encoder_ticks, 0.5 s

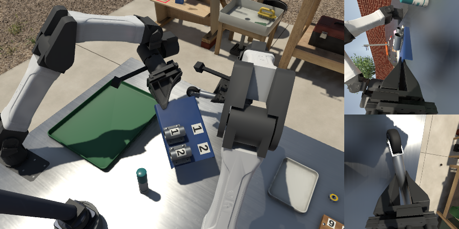R joints 11 29 87 45 74 88, 505 -123 73, 27 33 -90, 91 21 35, 22. L joints 28 44 65 74 21 -10, 342 -29 132, -46 -81 -36, 27 25 -93, 3. Camera -89 -291 653, 59 32 -74, 48 -88 1
2175,2374,3034,2555,2895,3054,22,2370,2549,2788,2888,2286,1937,3

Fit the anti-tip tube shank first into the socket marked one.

2164,2340,3033,2602,2858,3011,11,2328,2450,2937,2820,2296,1971,0
